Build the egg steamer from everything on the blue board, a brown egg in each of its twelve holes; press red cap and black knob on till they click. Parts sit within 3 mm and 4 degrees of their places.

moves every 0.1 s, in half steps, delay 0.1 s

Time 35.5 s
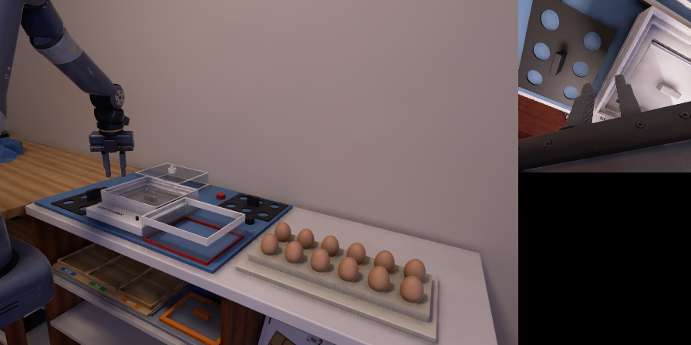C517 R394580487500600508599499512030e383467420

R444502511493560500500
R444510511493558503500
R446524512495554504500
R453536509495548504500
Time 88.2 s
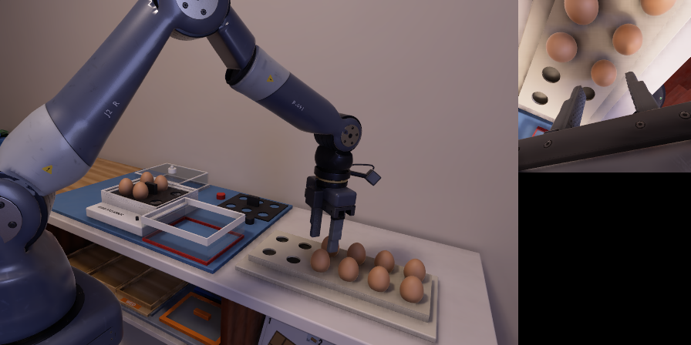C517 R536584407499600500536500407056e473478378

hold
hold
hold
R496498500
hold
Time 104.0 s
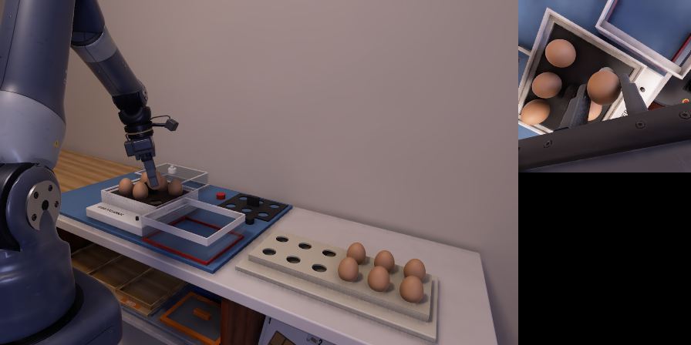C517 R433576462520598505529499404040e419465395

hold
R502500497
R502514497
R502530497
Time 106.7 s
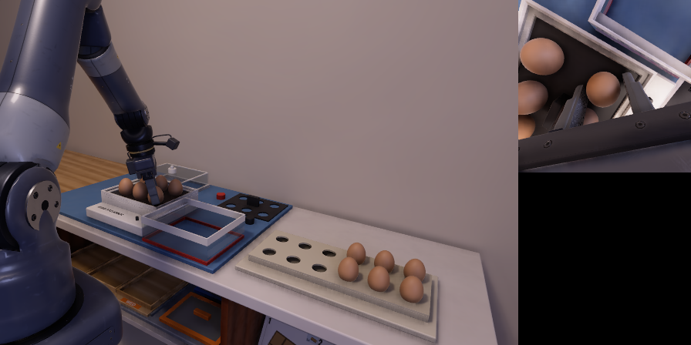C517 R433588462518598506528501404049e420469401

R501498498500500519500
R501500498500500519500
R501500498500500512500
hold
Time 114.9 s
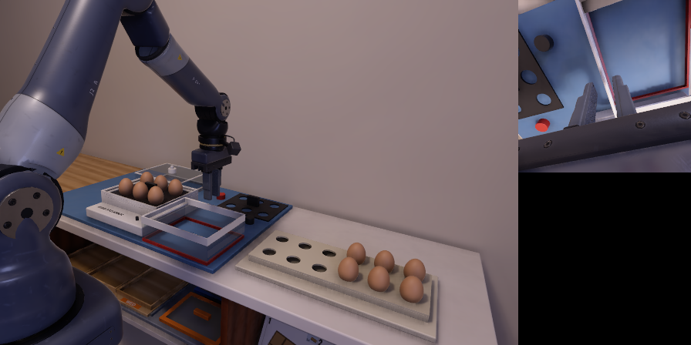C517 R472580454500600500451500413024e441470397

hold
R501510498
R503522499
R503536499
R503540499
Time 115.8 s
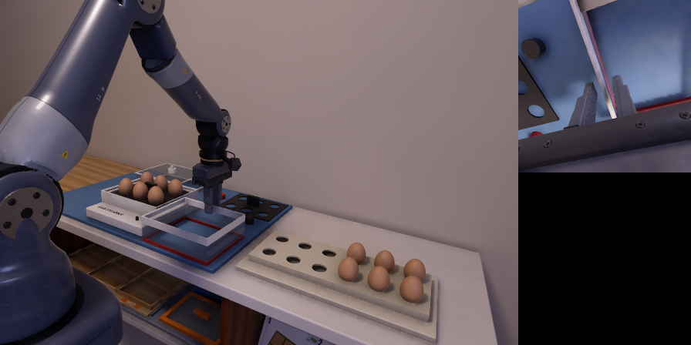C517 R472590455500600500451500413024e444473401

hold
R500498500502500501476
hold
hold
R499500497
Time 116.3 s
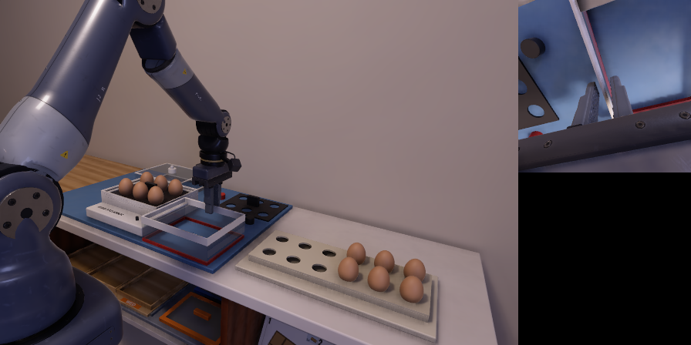C517 R472590455500600500451500413010e444474401

hold
hold
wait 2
R499488497
R499472497
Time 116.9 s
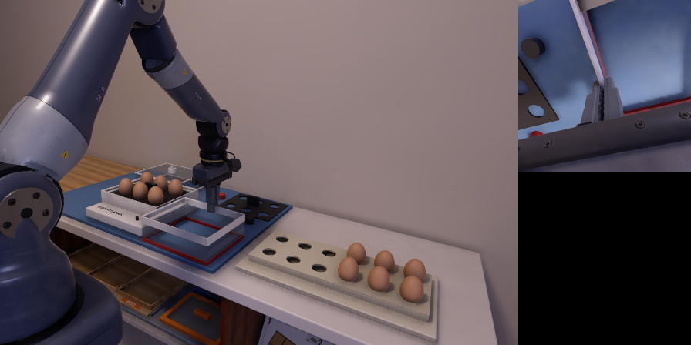C517 R472590455500600500451500413003e444473401

R500444500
R498418499
R493398500
R483384501
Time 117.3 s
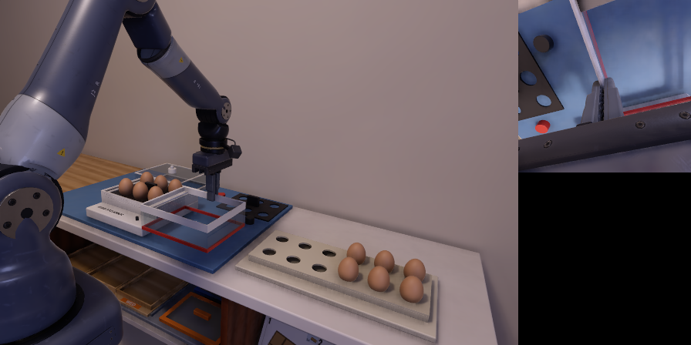C517 R472577455500600501451501413003e439467393

R465388507498500499500
R445402514
R417440526
R399480538
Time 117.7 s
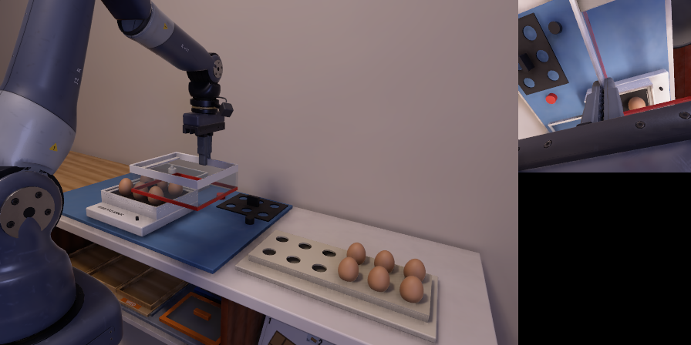C517 R462555457501600500451501413003e431462387

R403506559
R414512582
R432512599501500503500
R448512604
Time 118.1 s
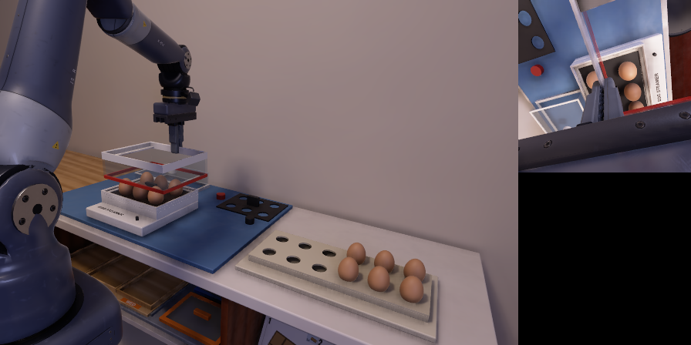C517 R444555469501600500451500413003e427465394

R461516598
R469522584
R481522556
R493518528
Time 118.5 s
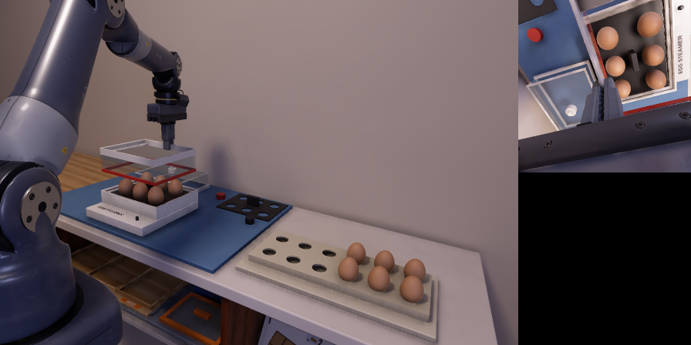C517 R434560492500600500451500413003e424478413

R498510508
R500502500
hold
hold
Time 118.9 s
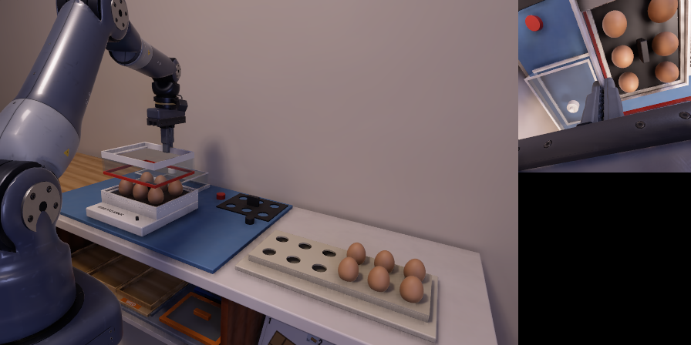C517 R433562495500600501451500413003e424479414

hold
hold
hold
R502498497
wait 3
R499510497
R498524496497498501500
R498538496
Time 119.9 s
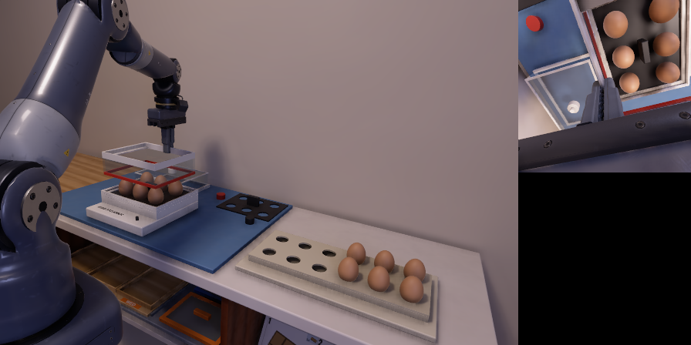C517 R433564495500600500451500413003e424480415

R499544497
R502540497
R500530496
R500520496
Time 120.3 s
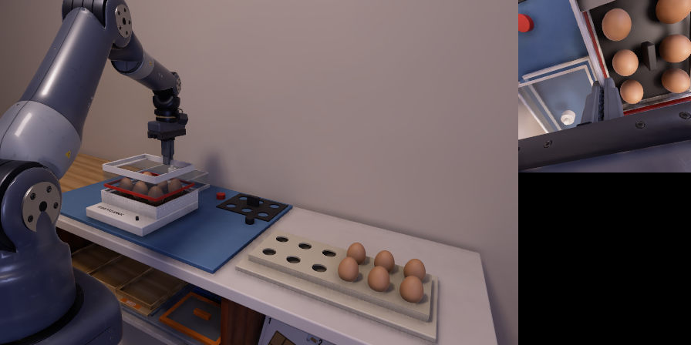C517 R433572495500600500452499412003e425482417

R499514497
R502508497
hold
hold
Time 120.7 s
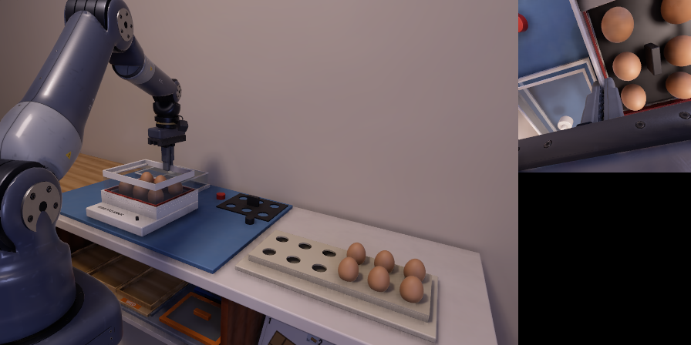C517 R433576494499600500452499412003e425483418

hold
R501498498
hold
R501498498500500500500
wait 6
R501498498500500500515
hold
hold
hold
hold
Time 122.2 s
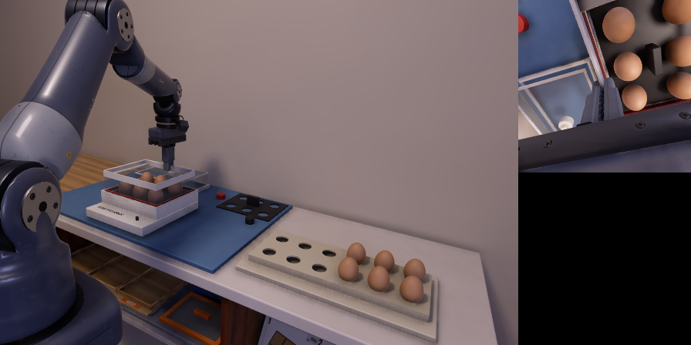C517 R433576495499600500452499412011e425483418

hold
hold
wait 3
R500486496
R503474495500500500512
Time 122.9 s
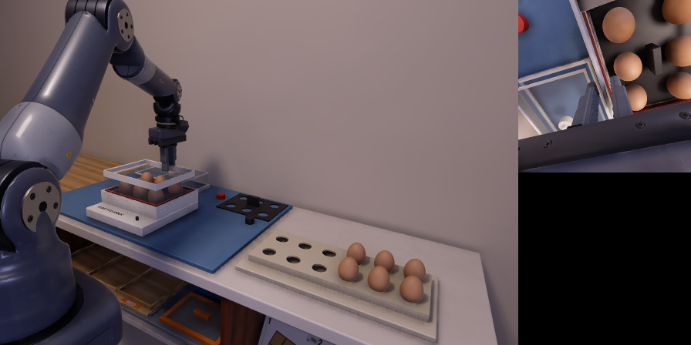C517 R433575495499600500452499412018e425483418

R519458495
R543450498
R579468496
R607496496
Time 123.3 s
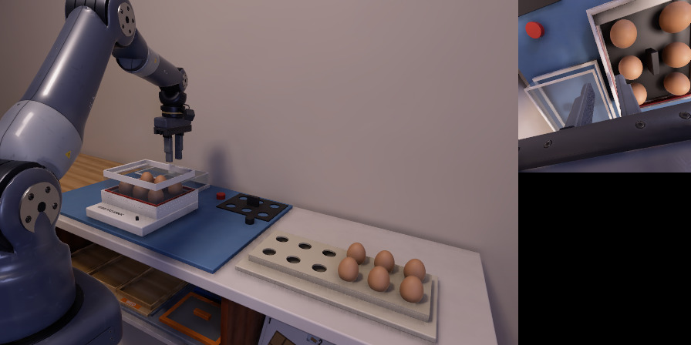C517 R442567494499600500452499412030e429482416

R621518495
R621526495
R619532496501500498500
R617536495
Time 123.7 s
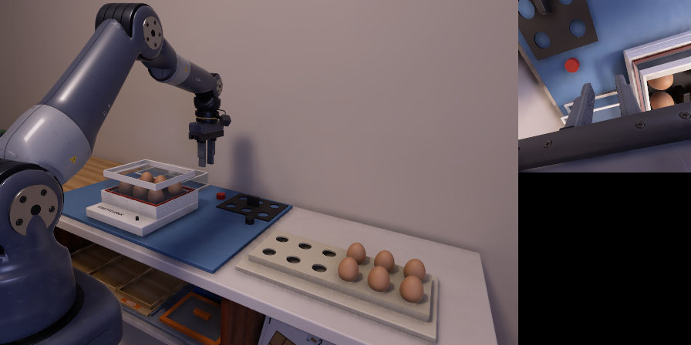C517 R465571494499600499452499412030e438486418

R615540494
R611542496
R600548496
R579550496
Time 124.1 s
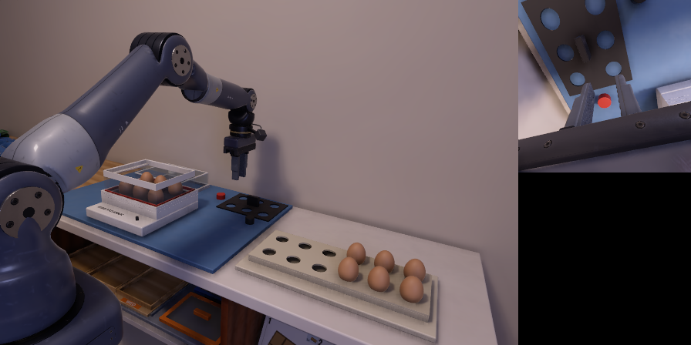C517 R492582494499600500452499412030e455501422

R549542496
R522530499
R507514500
hold
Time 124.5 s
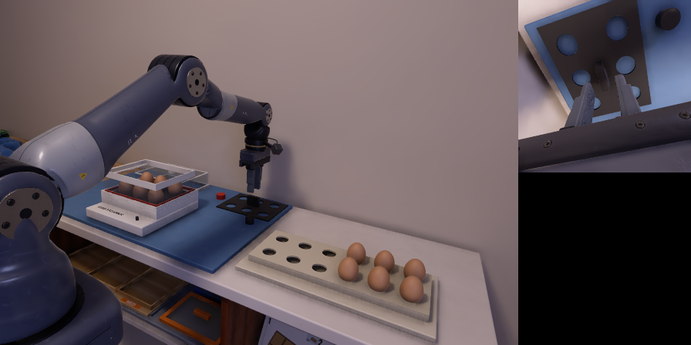C517 R499589494500600500452500412030e459507423

hold
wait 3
R497498498
hold
R498498499
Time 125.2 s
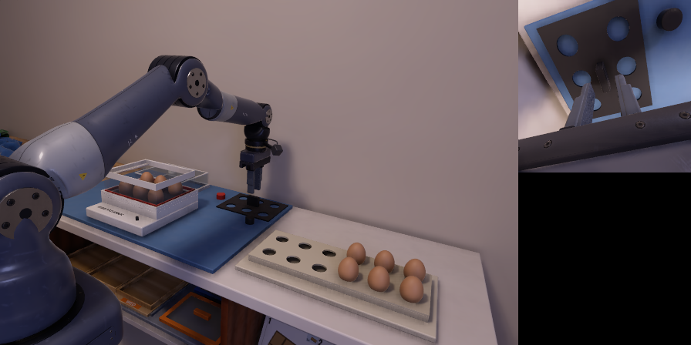C517 R499589494500600500452500412030e459507424

hold
hold
R500510500
R501524503
R499540502
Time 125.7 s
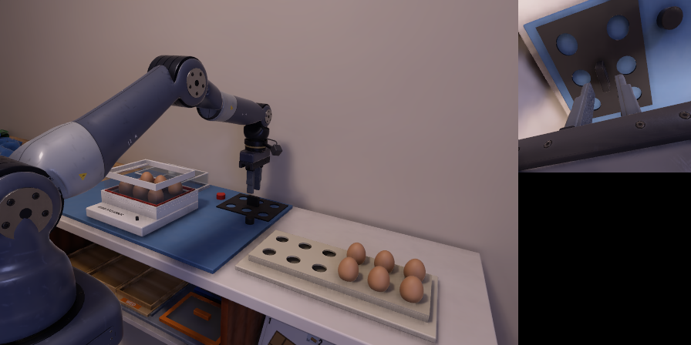C517 R499590494500600500452500412030e459508424

R500546500
R499538497
R499522497
R499510497
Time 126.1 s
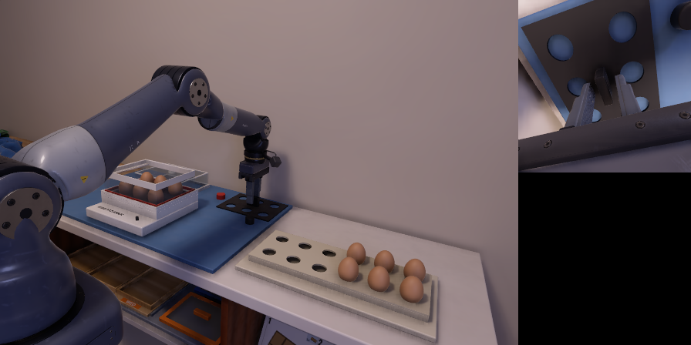C517 R499599495500600500452500412030e460512426

hold
hold
R501496498500500500470
hold
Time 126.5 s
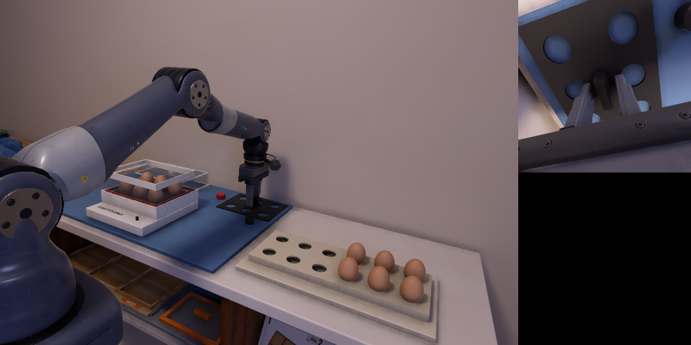C517 R499600495500600500452500412030e460513426

hold
hold
hold
hold
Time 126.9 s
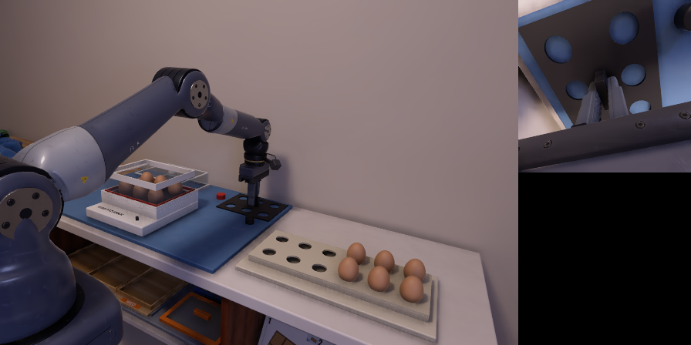C517 R499600495500600500452500412012e460513426

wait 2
R498486499
R498470499
R498442499
R495420497
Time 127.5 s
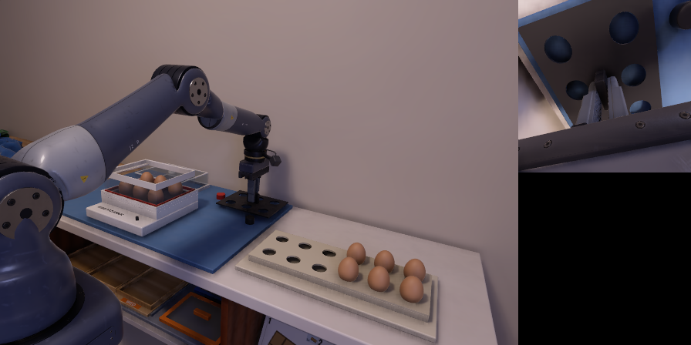C517 R499594495500600500452500412012e459510425

R481396496
R466386494
R444394492
R422408491500500500500
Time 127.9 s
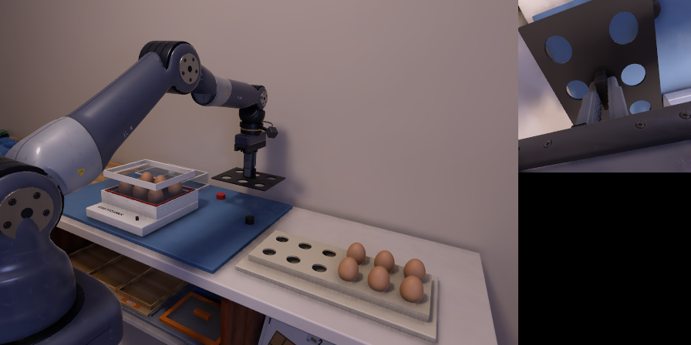C517 R493574494500600500452500412012e455501422

R400430488
R387454487
R383478486
R378490486
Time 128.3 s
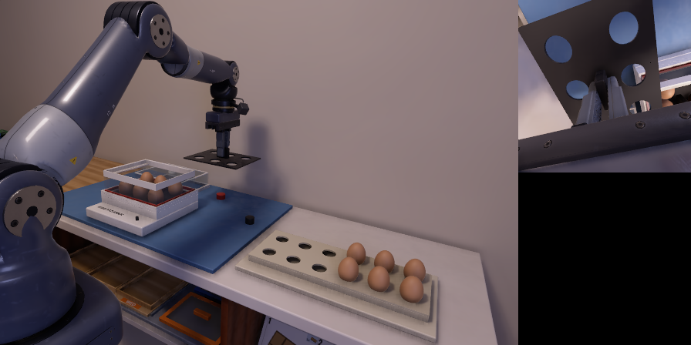C517 R471561492500600500452500412012e443486416

R376494485
R376496485
R375498484
R376498485
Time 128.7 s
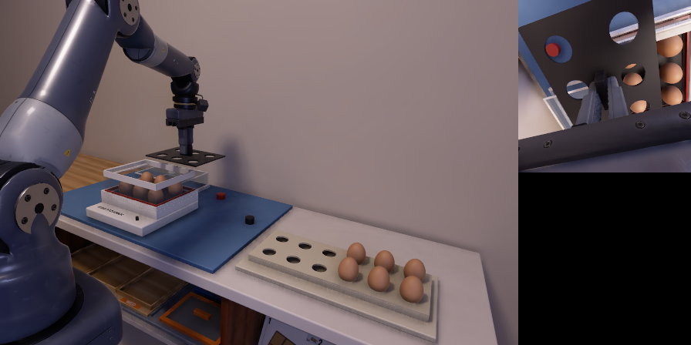C517 R444561489500600500452500412012e430477411

R387502487
R405508488
R436512490
R465512493
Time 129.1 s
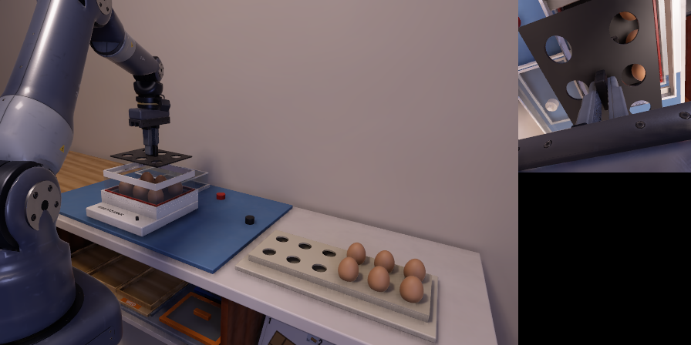C517 R422562486500600500452500412012e420474408

R486508496
hold
hold
R502498497
R503498495
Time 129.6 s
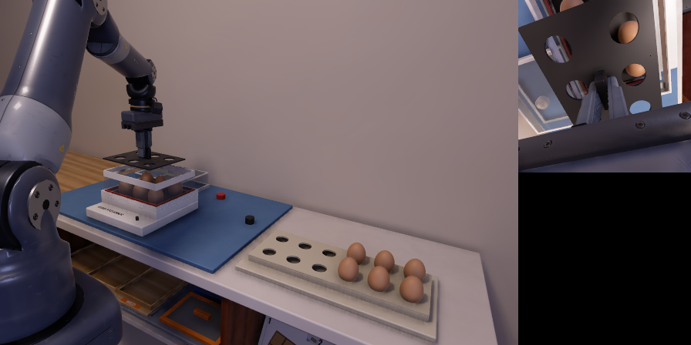C517 R418564486500600500452500412012e418474408

R511500486
R518504473
R524510463
R526516460
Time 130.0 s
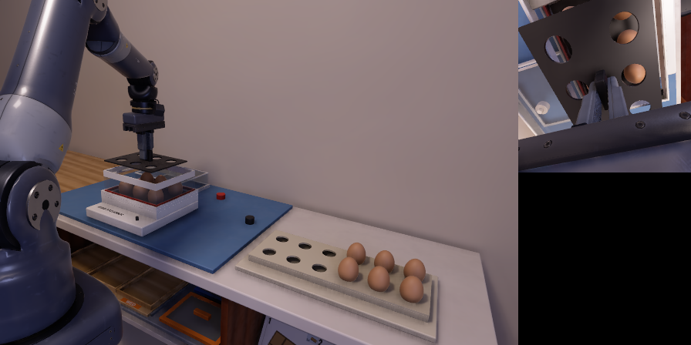C517 R421565482500600500452500412012e419472407

R522522471
R512526484
R504524493
R502518497
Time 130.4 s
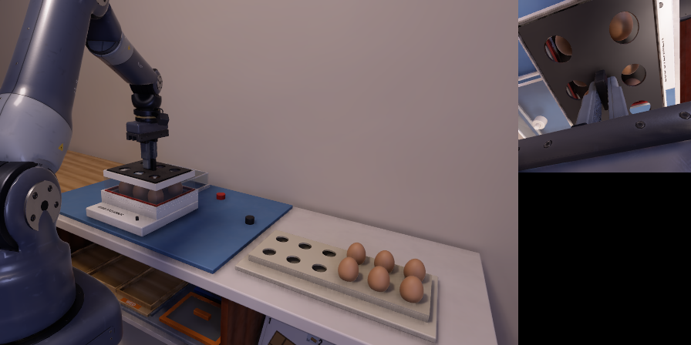C517 R425571478500600500452500412012e420471405

R502510497501500498500
hold
hold
hold
R501500498500500500515
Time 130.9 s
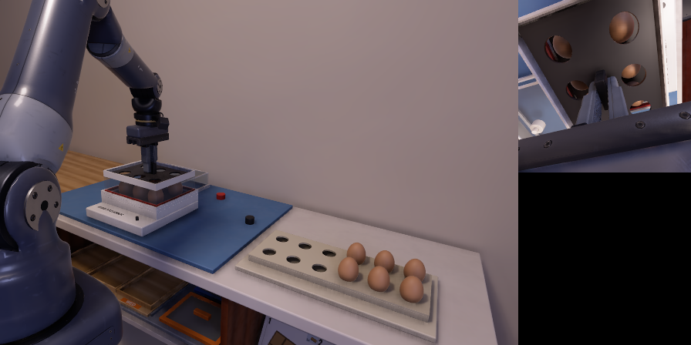C517 R425572477500600500452500412012e420471405

hold
hold
hold
hold
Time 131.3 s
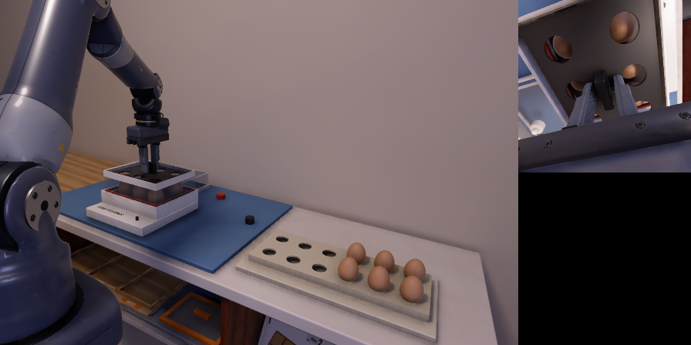C517 R425572478500600500452500412027e420471405

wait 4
R502500497
hold
hold
R501498498
R501496498
R501484498
R505470496500500500530
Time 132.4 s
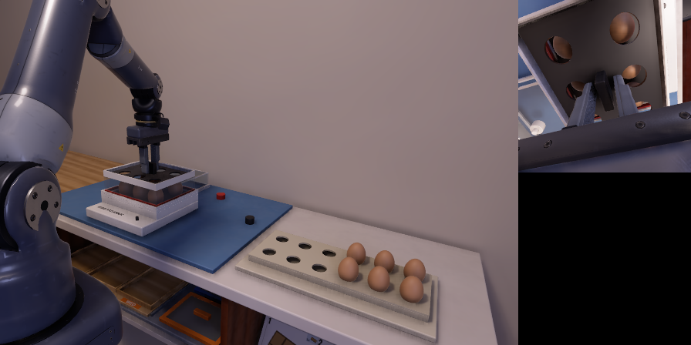C517 R425572477500600500452500412027e421471405

R521456484
R543452470500498500500
R575470452500494500500
R600492436500488500500
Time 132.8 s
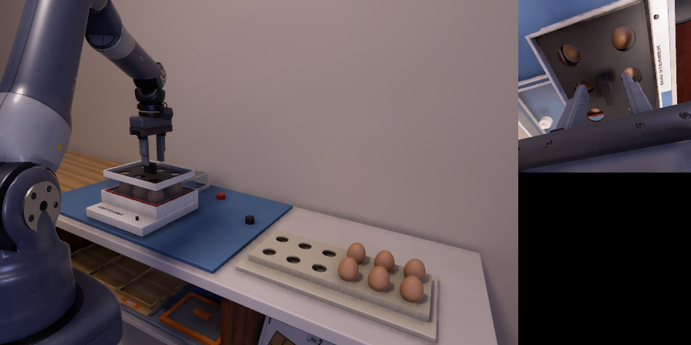C517 R431563473500600500453500412055e424467398

R613506427500482500500
R610512428500476500500
R610514428500474500500
R611516426500474500500
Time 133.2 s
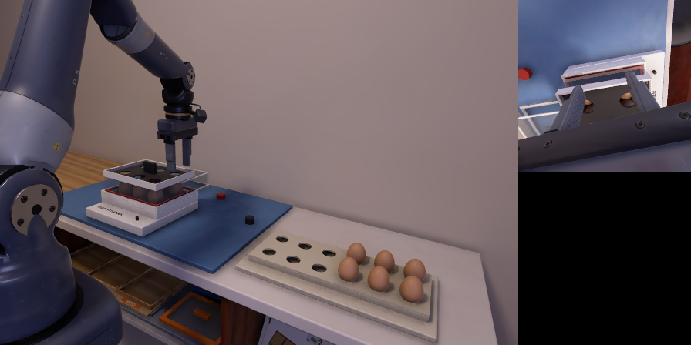C517 R455565459500600500466500406057e432464390

R610516428498474499500
R612516429499472497500
R610516428499472497500
R610516428500474500500
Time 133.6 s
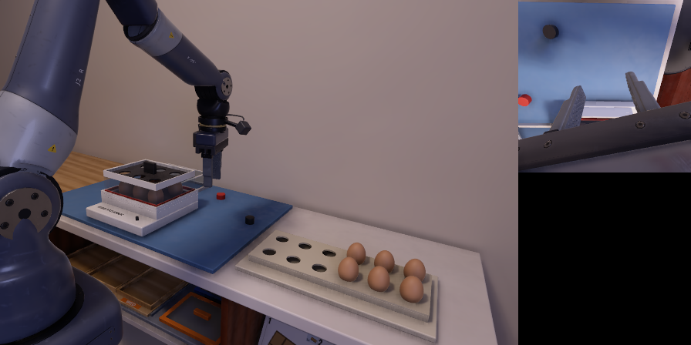C517 R476568446500600500483500401057e438464386

R612516429500474500500
R609516430498474499500
R609516430498474499500
R610518428500474500500
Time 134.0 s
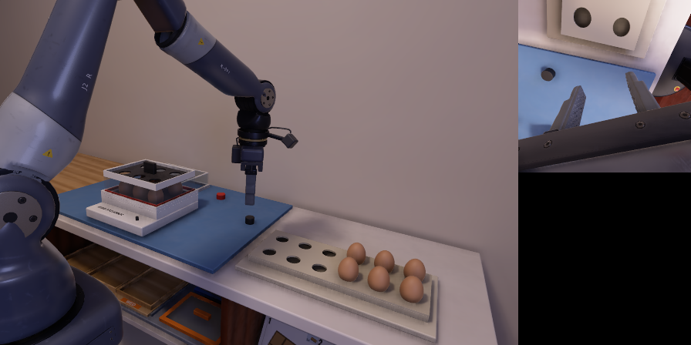C517 R502572429500600500506500400057e453467382

R609518430500474500500
R608516431498474499500
R608516431499474497500
R609520430499476497500
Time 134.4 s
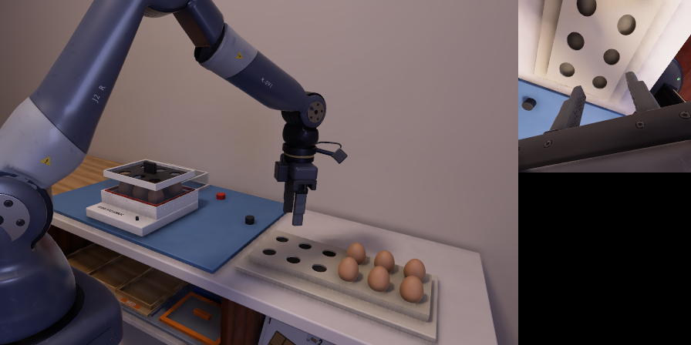C517 R526576414499600500525501403057e467474378

R599524435500482500500
R586526444500490500500
R560524461
R532520477499498497500
